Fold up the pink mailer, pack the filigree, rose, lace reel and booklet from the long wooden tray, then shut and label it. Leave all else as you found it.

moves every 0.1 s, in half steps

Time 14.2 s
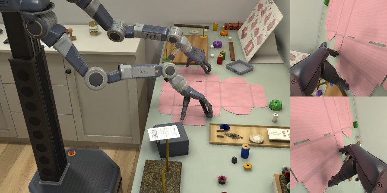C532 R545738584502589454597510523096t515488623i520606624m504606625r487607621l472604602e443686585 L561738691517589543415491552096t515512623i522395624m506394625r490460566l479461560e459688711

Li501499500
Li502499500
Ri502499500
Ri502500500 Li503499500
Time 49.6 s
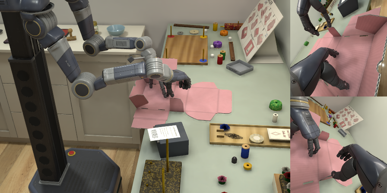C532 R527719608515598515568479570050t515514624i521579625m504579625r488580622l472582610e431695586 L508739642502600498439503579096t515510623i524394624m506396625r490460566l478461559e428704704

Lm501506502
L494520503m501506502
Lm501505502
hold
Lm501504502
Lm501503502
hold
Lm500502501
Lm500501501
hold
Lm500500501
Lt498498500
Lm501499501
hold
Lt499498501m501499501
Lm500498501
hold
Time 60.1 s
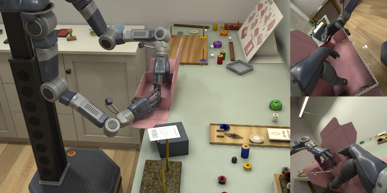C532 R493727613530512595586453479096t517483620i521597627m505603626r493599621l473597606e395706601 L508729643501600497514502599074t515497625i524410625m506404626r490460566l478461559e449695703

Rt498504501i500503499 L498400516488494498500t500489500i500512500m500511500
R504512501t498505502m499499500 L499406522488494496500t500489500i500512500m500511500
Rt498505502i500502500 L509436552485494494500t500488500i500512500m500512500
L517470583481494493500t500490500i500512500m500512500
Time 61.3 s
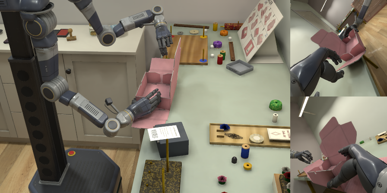C532 R493727613530512595586453479096t517484621i521601626m505602626r493599621l473597606e395706601 L519715695521590462503539592028t515474624i524431625m506431625r490460566l479461559e443697718

Ri500501500 L509566550501492492500i500498501r500500501l500500501
L502578512503498494500
Rt499501500 L496530469
L490472438502502500500
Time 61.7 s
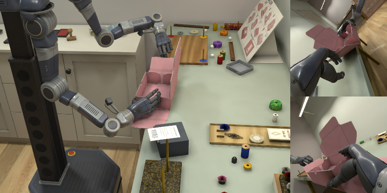C532 R493728613530512595586453479096t517483621i521601626m505602626r493599621l473597606e395706601 L519724695525589463502538592031t514476625i523431626m506431626r490460566l479461560e440698717

L492464442496510501500e501500496
L499484464490518501500
L505494478486520500500
Rl499500500 L503494474484520502500
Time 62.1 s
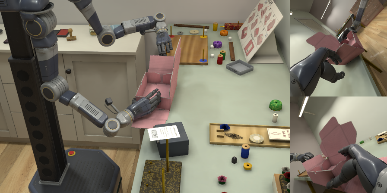C532 R493728613530512595586453479096t518483621i521601626m505602626r493599621l473597606e395706601 L519720687519586453513545588031t514476625i523431626m506431626r490460566l479461560e443697717

Rt497501500 L496488453477512505500
L487482432469504506500m501499500
L482492423469500506500m501499499
L484506425473498502500
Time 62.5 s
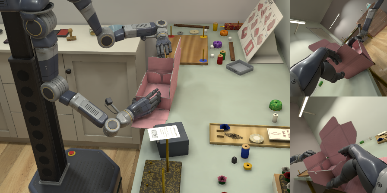C532 R493728613530512595586453479096t518482620i521601626m505602626r493599621l473597606e395706601 L516717672514575435514563576031t514476625i523431626m507431625r490460566l479461560e443698714

L485518433484498500500
L487522444496498497500m500499500
L487520458511496495500
L488520468523496493500i501496501m499500501
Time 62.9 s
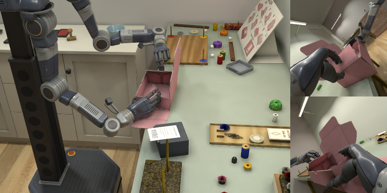C532 R493728613530512595586454479096t518482620i521601626m505602626r493599621l473597606e395706601 L513721662518575436514563577030t514476625i523434625m507430625r490460566l479461560e437701710

L487518474530498490500i501494501
L487516480534498488500
L488516486538498489500t501500500i501496501
L489518490538498491500t502499500i500503500m500505500
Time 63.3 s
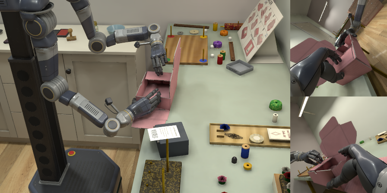C532 R493728613530512595586454479096t518482620i521601626m505602626r493599621l473597606e395706601 L511724659525586457517540590034t513477625i524428626m506430626r490460566l479461560e432702708

L489518492538498491500i500506500m500506500
L489520492538500491500i500502500
L491520495536500489500m500506500
L490522497538500491500m500503500
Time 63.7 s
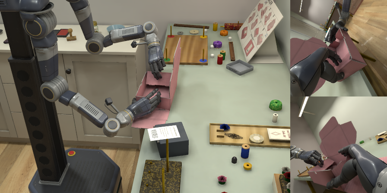C532 R493728613530512595586453479096t518482620i521601626m505602626r493599621l473597606e395706601 L509728659533592480518514597030t513478625i524430626m506436626r490460566l479461560e430703707

L490524499538500491500t502491498i500506498m500504498r500500499l500500499
L494522501538498491500r500500498l500500498
L500524502537498493500r500500497
L506524501535498495500t503492499m500503499l500500498
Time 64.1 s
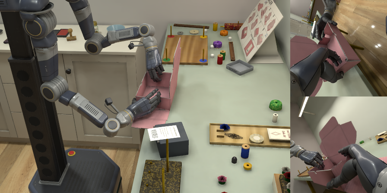C532 R493728613530512595586453479096t517482620i521601626m505602626r493599621l473597606e395706601 L509732660539592506518486597021t513474623i524436624m506438624r490460564l478461558e429703707

L508516501519498496500t503492499m500503500r500499498
L505508505500500500500t502492499i500501501r500499498l501499498
L503506508490502503500t501491498i499502500m500504499r500499498
L505506509488502502500t501489498i499504500m500506498
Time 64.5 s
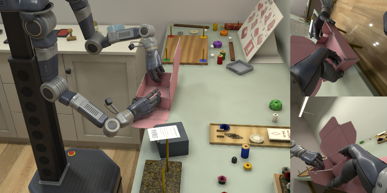C532 R493728613530512595586453479096t517482620i521601626m505602626r493599621l473597606e395706601 L509732660540592505518487597019t514471623i523436625m506438625r490459562l479460556e430703707

L505504509490502503500t501489497i499506499m500508497r500500498l500500499
L503504508490502503500t502488497
L505504509485504504500t502487497i499508498m500510496l500500499
L505502511483506508500t502487497r500499499
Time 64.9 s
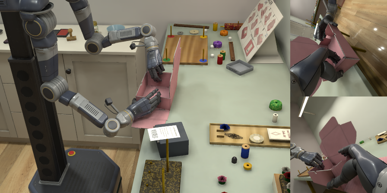C532 R493728613530512595586453479096t517482620i521601626m505602626r493599621l473597606e395706601 L509732661537593494522498598017t514469623i523436625m507438625r490459560l479460555e429703707

L505502511481506508500t502486496i499509497m499511496
L505502507481506508500t502485496i499510497m499511495r500499499l500499499
L503500506481506508500
L503498506481506508500t502484495i499512496m499513494r500500499
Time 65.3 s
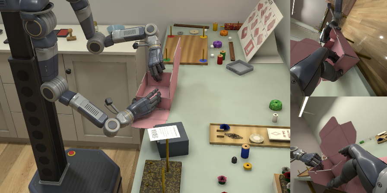C532 R493728613530512595586453479096t517482620i521601626m505602626r493599621l473597606e395706601 L509732661531593479526513596015t514467623i524437625m506439625r490458559l478459554e431703708

L505498507481506508500t502483495m499514494r500500498l500500499
Rr495499500 L503498506481508508500t502485496l500500498
L503498506481508508500r499499498
L503498504483506506500l500499498
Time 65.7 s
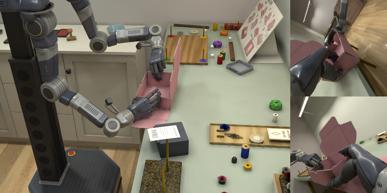C532 R494728613530512595586453479096t517482620i521601626m505602626r493598621l473597606e395706601 L510732662525590465530527591013t514466623i524437625m506439626r490458557l478459552e434702709

L501498504489504505500t502483494i497513495m500516491r500499498
L500496502t502485495i497513496m500515492
L500496500498500500500
Lt503483494i498514495m498517491
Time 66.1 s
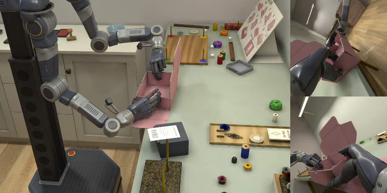C532 R494728613530512595586453479096t517483620i521601626m505602626r493598621l473597606e395706601 L510731662524589462530531590013t514466623i523437626m507439626r490457556l478458551e435701709

L500500502498500502500t502487496i499512496m498515492
L499498504491504505500
L501496504483506508500t503486495i498513495m500516491
L501494506481506510500t503483494i498514494m500517490
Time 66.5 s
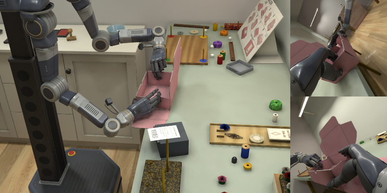C532 R494728613530512595586453479096t517482620i521601626m505603626r493598621l473597606e395706601 L510731662519587455531539587012t513465622i524438625m506439626r490457556l478458551e437701709

L501494506481506510500t503485495i498513495m500516491
L501496506478506511500t502488497i498512496
L501496506483506510500t502491498i498509497m500512494
L498498502500500500500t501497499i499502499m500504498
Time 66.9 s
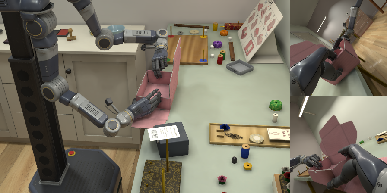C532 R494728613530512595586453479096t517483620i521601626m505603626r493598621l473597606e395706601 L510730663512582444531550581009t513463622i523439625m506440626r490457556l478458551e441699710

L496500497517494490500t500502500i500498500m499499500
L495500495526492487500t500503500i501497500m499498500
L495502493528492486500t502503502i500501500m500504499r500503510l501503509
Rm499500500 L495504493526492487500t503494500i499505499m500508497r500502508l501503507
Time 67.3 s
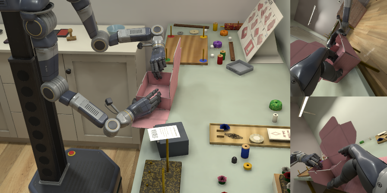C532 R494728613530512595586453479096t516483620i521601626m505603626r493598621l473597606e395706601 L510731662524589462530530590013t514467623i524438625m506440626r490459560l478460555e436701709

L497504494524492489500t503488497i499508498m500509496r500501503l501501503
L499506494521492491500t502490497i499505498m500506497r500500497l501499498
L497508494521492491500t502489496i499505498m500508497r500500497
L497510494523492491500t502485495i499506498m500508497r500500497l500499498
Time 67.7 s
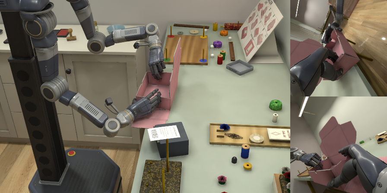C532 R493728613530512595586453479096t516483620i521601626m505603626r493598621l473597606e396705601 L510732662533592479526512596008t514465623i523441624m506442624r490459560l479460555e432703708

L497512496521494493500t502482493i499507498m499509496l500500498
L498512498508498499500t503479492i499508498m499510496r500499497l500500498
L500510502495502505500t503476490i499509497m499511495l500499498
L501508504489506507500t504473488i499510497m500512495l500499498
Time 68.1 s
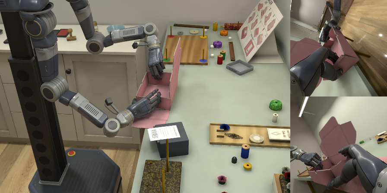C532 R493728613530512595586453479096t516483620i521601626m505603626r493598621l473597606e396705601 L510732662534592484525508597008t514465623i523442624m506443624r490459558l479460553e431703708

L501508504487506506500r499499499
L501508504487506508500r499499499l500499499
L499506504487506508500i498511496
L499506504485506508500
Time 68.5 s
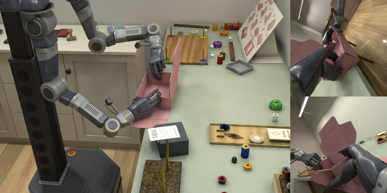C532 R494728613530512595586453479096t516483620i521601626m505603626r493598621l473597606e396706601 L510731662529592472529520594007t515464623i524442625m507442625r490458556l478458551e433702708

L499504504485506506500
L500504502487508506500
L500502502487508506500
L500502502491504505500
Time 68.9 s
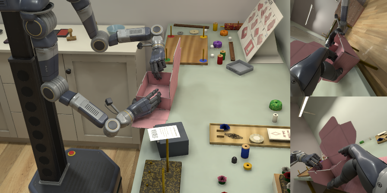C532 R494728613530512595586453479096t516483620i521601626m505603626r493598621l473597606e396706601 L510731662524589462532530590007t515463622i524441625m507442625r490458556l478458551e436701709

Lt503476490m498514493r500499499
hold
hold
R504508497501496506500 L492502501500496502500t502482493i498510496m499511494
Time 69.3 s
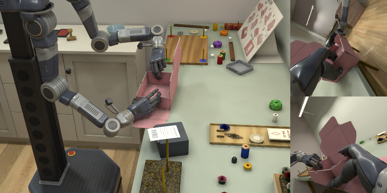C532 R493728613529512595586453479096t516483620i521601626m505603626r493598621l473597606e396706601 L510731663523589461531531590007t514463622i524441625m506441625r490457556l478458551e436701709

R504508497501492506500 L484502500500492502500t502487495i499507497m499509496
R505508495501490506500 L480500501500490500500t502490497i499506498m499508497
R505508495501490506500 L480502501500490500500t502492498i499505498m500507497
R504504497501494504500 L486508500505486507500t501494498m500506497
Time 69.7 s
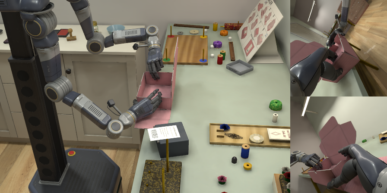C532 R494728612523513597587454485096t516483620i521601626m505603626r493598621l473597606e400705600 L507732663526590464524530592008t514464623i523440625m506441626r490457556l478458551e430703708

R502502500 L494514497510486513500t501494498i499504498
L496524497511494522500t502495499i500504499m500506498
L498532500509502525500t503496499i500503499m500505498
L498540500505506521500m500506498
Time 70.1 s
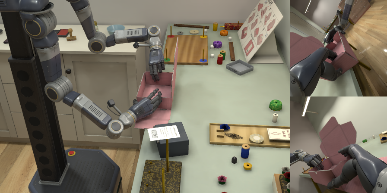C532 R494727612523512597587454485096t515483620i521601626m504603626r491598621l473597606e400705600 L507733662515594470517527595009t512464622i523440625m506440625r490457555l478458551e432702708

L498540500504504515500
L498548500i500503499
Rt500502501i500506498m500504499r497509500l500508495 L498554500
Rt500503502m500505499r497507500l500507496 L498556502t504496500
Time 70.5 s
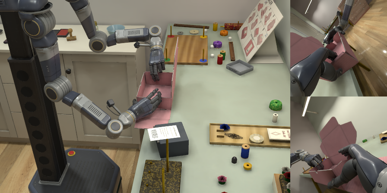C532 R493727612523512597588454485096t515484621i521603625m504604625r490603621l472599605e401705600 L507733662515594469518528594009t512464622i524440625m506440625r490456555l478458551e434702708

Rt501503502r497507500l500507496 L498552502t503497500i500502500m500504499
Rt502502501r496505499 L498542500508500513500t501499500i500501500m500502500
Rt500501500r496506499 Lt500501500i500499500m500499500
Rr495505499 L498542500t500502500i500498500m500498500
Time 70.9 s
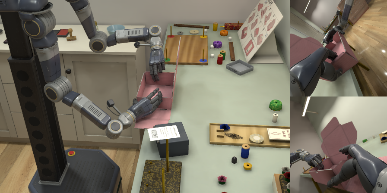C532 R493727612522512597588454486096t516486622i521606624m504608625r490609621l473603603e400705600 L507733662514595471518527595011t512465622i524439625m507439625r490456555l478458551e435702708

R506502501500500500500 L506504501500500500500t500502500
Rt497501500r494502500
Rt501500500r494501500 Lt500500499
R500502500t501500500r493500500 Lt500499500
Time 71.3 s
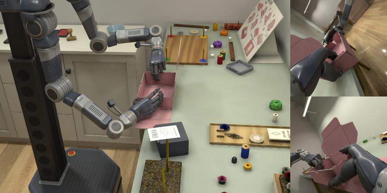C532 R494727612523512597587453486096t515487622i521606624m504608625r489610621l472603603e400706600 L508733662515594471518527595014t512466622i524438625m507438625r490457556l478458551e434702708

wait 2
Rr494499500
Lr500500499
Rr494499500
R502504500501500506500r494499501 L498506500503500504500
